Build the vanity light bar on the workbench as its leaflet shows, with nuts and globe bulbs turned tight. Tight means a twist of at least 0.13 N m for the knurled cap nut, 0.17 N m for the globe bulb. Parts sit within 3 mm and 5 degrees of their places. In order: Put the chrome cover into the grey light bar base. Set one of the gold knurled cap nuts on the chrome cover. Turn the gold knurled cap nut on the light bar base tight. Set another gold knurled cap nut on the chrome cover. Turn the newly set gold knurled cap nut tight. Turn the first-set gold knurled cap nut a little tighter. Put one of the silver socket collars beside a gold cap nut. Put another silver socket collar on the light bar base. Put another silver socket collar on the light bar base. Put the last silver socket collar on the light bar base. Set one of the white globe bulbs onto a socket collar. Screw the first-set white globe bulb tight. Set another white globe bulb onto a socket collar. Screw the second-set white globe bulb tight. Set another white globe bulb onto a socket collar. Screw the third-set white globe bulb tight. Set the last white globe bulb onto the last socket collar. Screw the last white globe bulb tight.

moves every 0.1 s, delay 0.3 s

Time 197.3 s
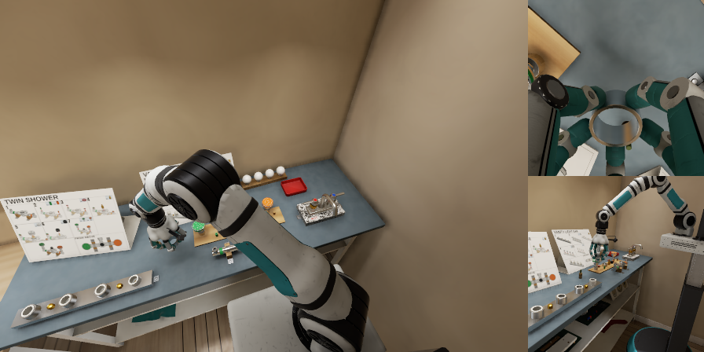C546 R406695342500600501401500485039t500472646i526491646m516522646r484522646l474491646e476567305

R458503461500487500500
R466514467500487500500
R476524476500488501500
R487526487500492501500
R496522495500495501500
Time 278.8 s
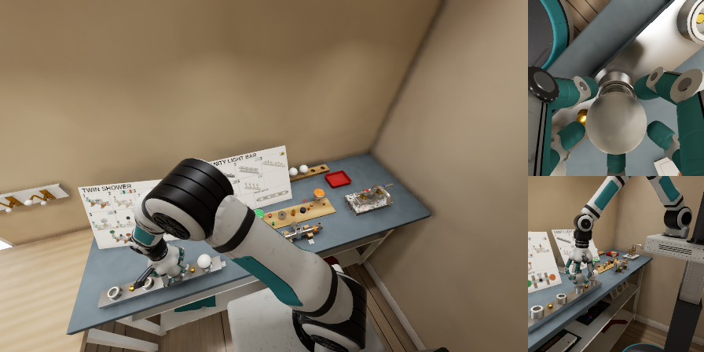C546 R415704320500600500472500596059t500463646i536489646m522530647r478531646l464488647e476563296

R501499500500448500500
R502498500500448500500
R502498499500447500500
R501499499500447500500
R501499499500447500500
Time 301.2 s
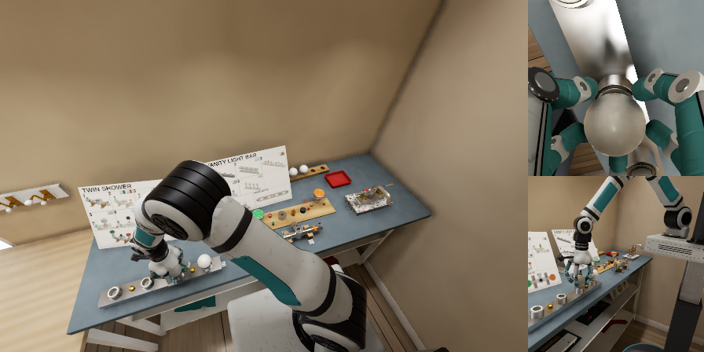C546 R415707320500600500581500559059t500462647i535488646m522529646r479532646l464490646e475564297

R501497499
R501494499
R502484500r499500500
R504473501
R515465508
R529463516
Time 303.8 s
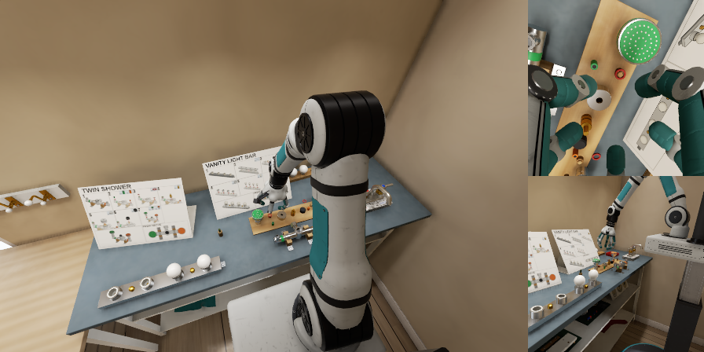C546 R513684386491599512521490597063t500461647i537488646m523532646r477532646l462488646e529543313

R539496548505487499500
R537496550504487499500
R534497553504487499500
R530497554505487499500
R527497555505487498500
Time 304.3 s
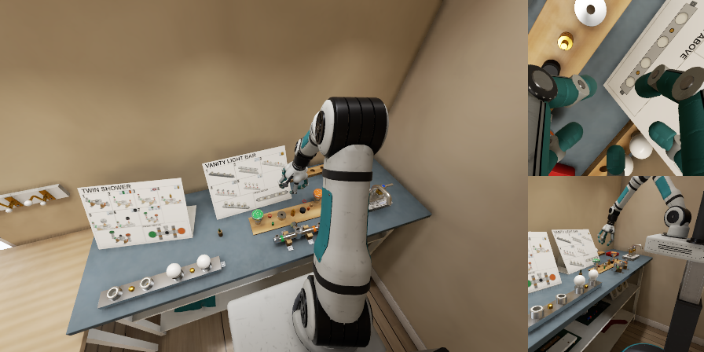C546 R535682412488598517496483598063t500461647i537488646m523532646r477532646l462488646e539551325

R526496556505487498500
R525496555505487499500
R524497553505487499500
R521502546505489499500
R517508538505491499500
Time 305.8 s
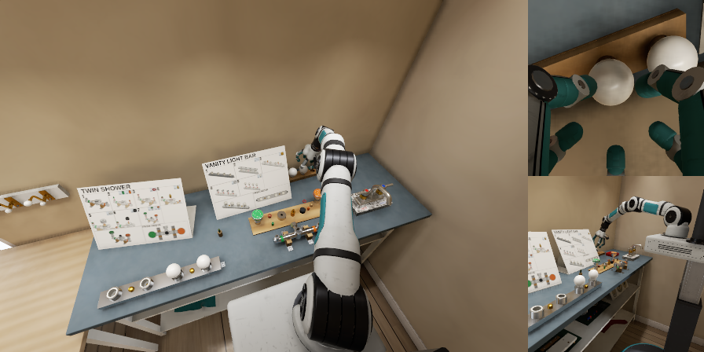C546 R561700467482595526442468575063t500461647i537488646m523532646r477532646l462488646e554604357

hold
R499498499
R498498498
hold
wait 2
R499507500
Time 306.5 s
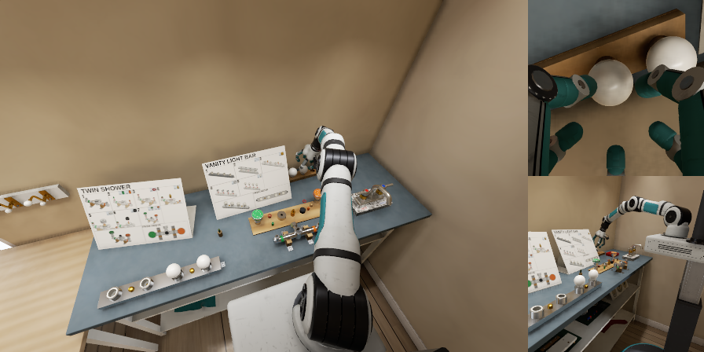C546 R561700467482595526442468575063t500461647i537488646m523532646r477532646l462488646e554604357

R498516501501500500500
R498524500
R499524499
R499521499
R499514499
R500506499
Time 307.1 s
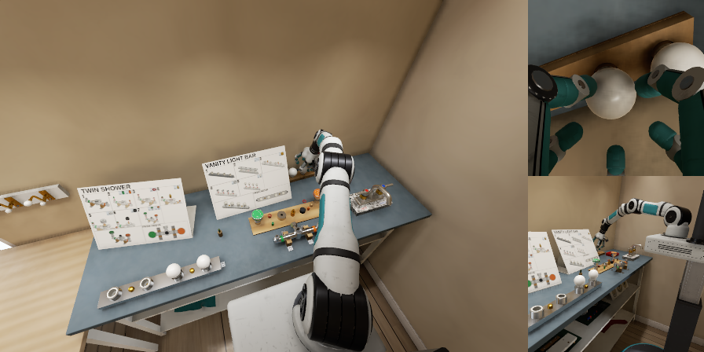C546 R561707468482595527442468575063t500461647i537488646m523532646r477532646l462488646e554609358

R500501498
hold
hold
Rt500502500i499501500m499499500r501499500l501500500
Rt500505500i496502500m497496500r503497500l504501500
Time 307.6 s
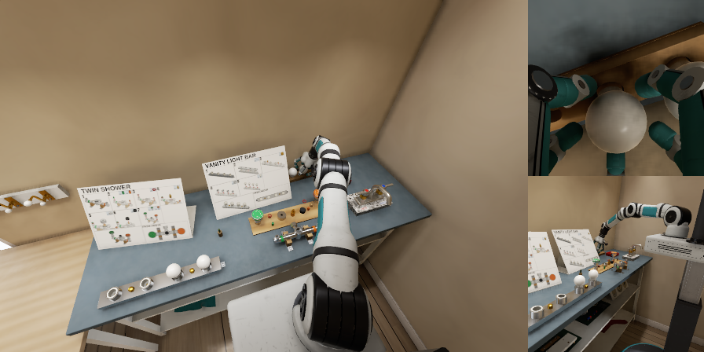C546 R561714467482595527442468575063t500461647i537488646m523532646r477532646l462488646e554614358

Rt500505500i492503500m495494500r505494500l508502500
Rt500505500i496501500m497496500r502497500l506502500
Rt500505500i496501500m497496500r502497500
Rt500504500i496501500m498497500r502497500l504501500
Rt500503500
Rt500503499i497501499m497496498r501498499l504501499
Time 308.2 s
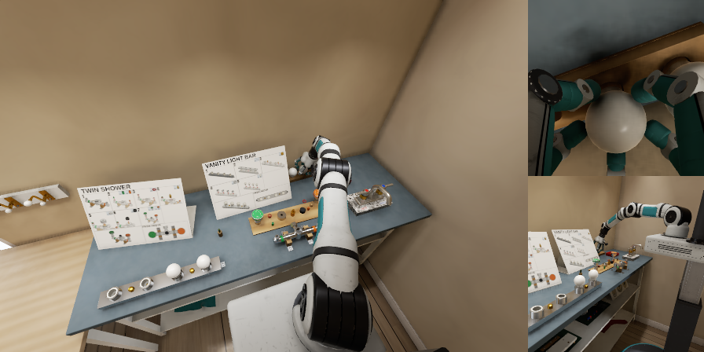C546 R561714468482595527442468575051t500466647i532490646m520527647r480528646l468489646e554614358

Rt500507497i492503496m494491496r504494497l509503496
Rt500510495i486504493m491487493r508489494l514505493
R500497499i487504494
R500487499t500509496
R500475498m491487494
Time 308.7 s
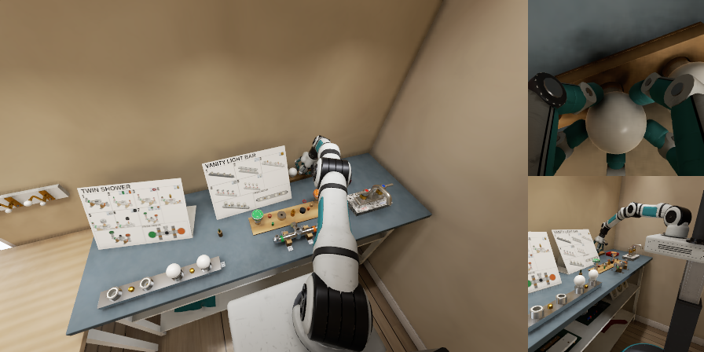C546 R561714467482595527442468575046t500469647i530491646m518526646r482525646l470490646e554614358

R499458498l513504495
R499446497r507491496
R496440491
R491443482
R485456472500499500500
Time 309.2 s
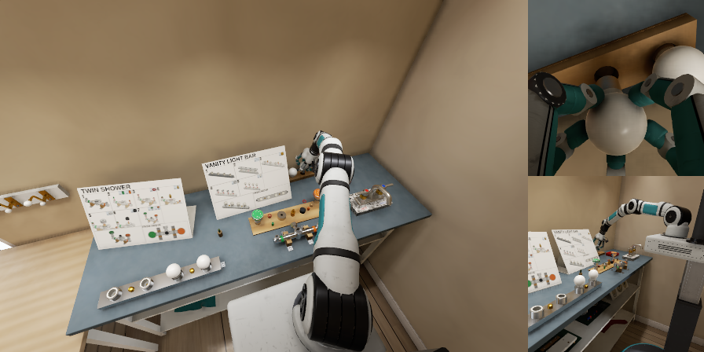C546 R561704467482594527443467575044t500470646i529491646m518525646r482524645l471491646e554606357

R481472463499498500500
R478484456499497500500
R474492450499495500500
R471498445499494500500
R471500443500494501500
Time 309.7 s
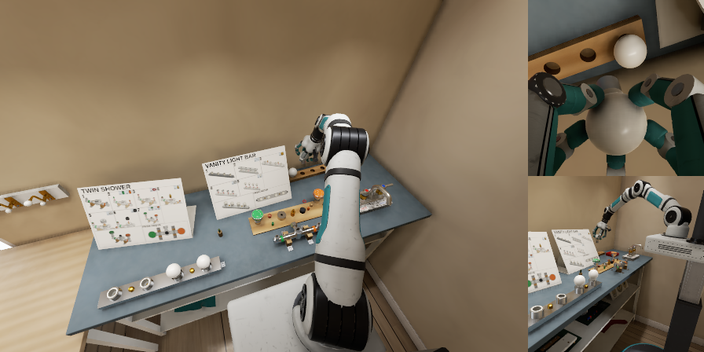C546 R555679456482594527442467574044t500470646i529491646m518525646r482524645l471491646e550577347

R471500444500494501500
R470501445499494500500
R468501446499494500500
R465501448499494500500m492486494
R462501450499494500500
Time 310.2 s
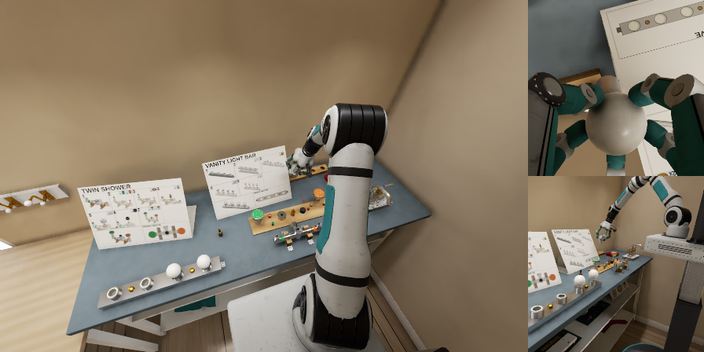C546 R540677428479594526435467568044t500470646i529491646m518525646r482524645l471491646e544556331

R460501452499494500500
R458500454499494501500
R457500456499494501500
R456501457500494500500
R454501458500494500500
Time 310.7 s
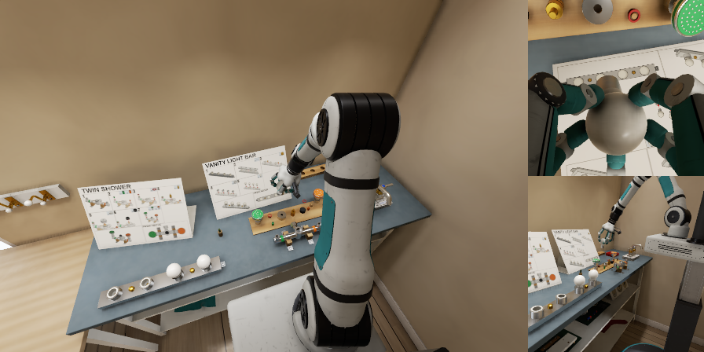C546 R520678400477595523427468561044t500470646i529491646m518525646r483524645l471491646e536544316

R453501460499494501500
R452501462499494501500
R451500463500494501500
R450500464500494501500
R450500464499494501500
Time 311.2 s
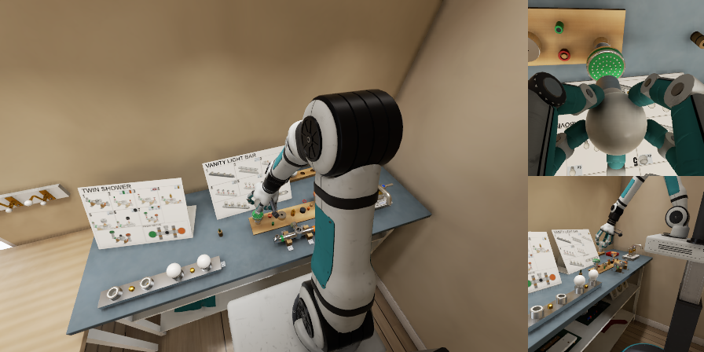C546 R495679377475595520421468552044t500470646i529491646m518525646r483524645l471491646e528539305

R449500466499494501500
R448500467500494501500
R448500468500494500500
R447500469500494500500
R447500469499494501500
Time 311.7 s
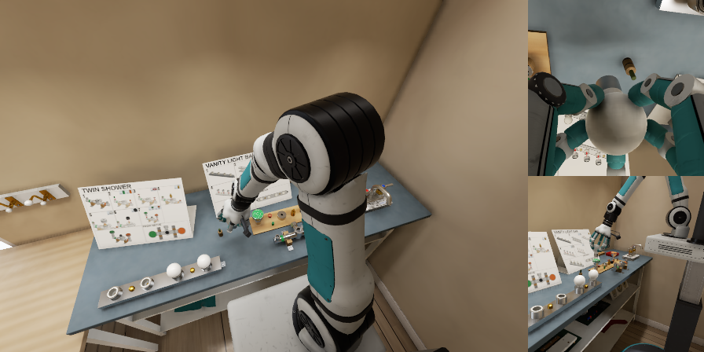C546 R467680358473595517416468544044t500470646i529491646m518525646r483524645l471491646e519538298

R446500469499494501500m492486493r507492496
R447500469500494501500
R447500469500494501500
R446500469499494501500
R446500469499494501500
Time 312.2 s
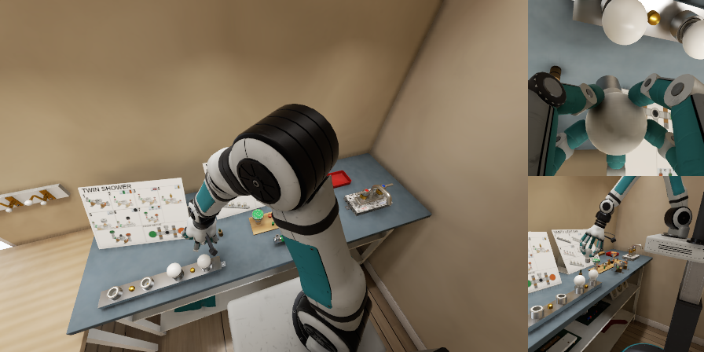C546 R438681340471595514412468534044t500470646i529491646m518525646r483524645l471491646e507541295

R447501469500494501500
R448504470500494501500
R449509470500494501500
R456518474500494501500
R468528481500494501500
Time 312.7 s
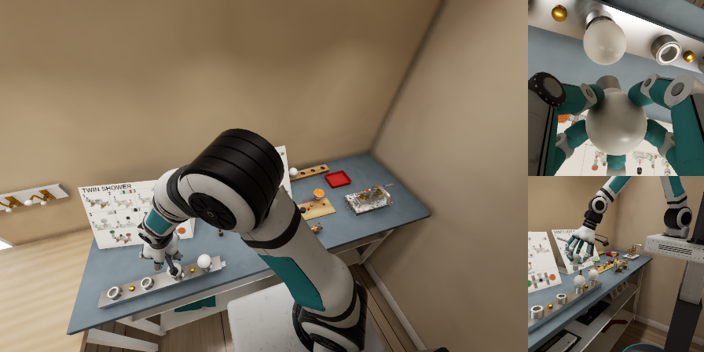C546 R409682323470595511408468524044t500470646i529491646m518525646r483524645l471491646e492547291

R482531489499496501500
R493528496499498501500
R499519499500499501500
hold
hold
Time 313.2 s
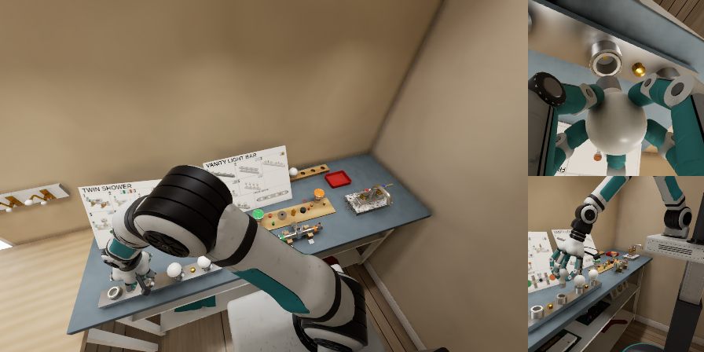C546 R388694311469595507406468515044t500470646i529491646m518525646r483524645l471491646e476560289

R502499500
hold
hold
Ri488505495m491486492
R502499500
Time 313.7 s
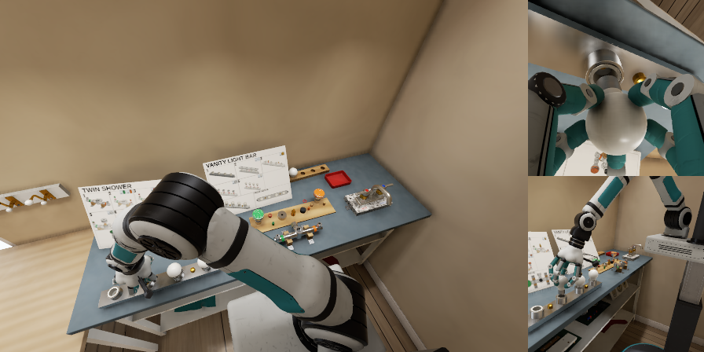C546 R387699311468594507407467514044t500470646i529491646m518525646r483524645l471491646e473563290

hold
R502498500
hold
hold
hold
R501501499
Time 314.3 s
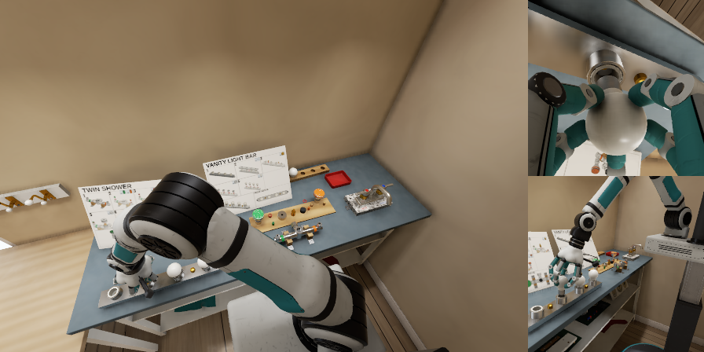C546 R388699311468594507407467514044t500470646i529491646m518525646r483524645l471491646e473563290

R501503499
R501504499
R501504500
R501504500
R502504499
R502504499
